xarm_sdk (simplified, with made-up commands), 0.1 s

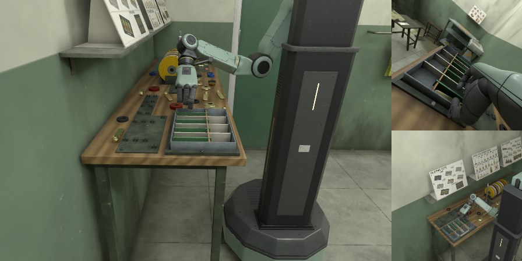R -188 490 45, -7 0 -100, -100 2 7, 13, tips 22 33 129, 23 79 131, 8 52 90, -14 49 79. Base. Camera -1164 485 407, 90 -2 -43, -1 -100 2
arm.set_servo_cartesian([-188.2, 489.9, 45.2, 176.0, 0.1, -91.3])
arm.set_gripper_position(98)
arm.move_thumb(22.2, 33.3, 128.9)
arm.move_index(23.1, 79.1, 130.7)
arm.move_middle(8.3, 52.4, 89.6)
arm.move_ring(-13.8, 48.5, 79.2)
base.move(0.0, 0.0, 0.0)

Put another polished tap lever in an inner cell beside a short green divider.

arm.set_servo_cartesian([-187.4, 489.4, 53.1, 176.0, 0.0, -91.3])
arm.set_gripper_position(100)
arm.move_thumb(22.3, 33.1, 128.6)
arm.move_index(22.9, 78.9, 130.7)
arm.move_middle(8.2, 52.5, 89.7)
arm.move_ring(-13.8, 48.5, 78.9)
base.move(0.1, 0.0, 0.0)
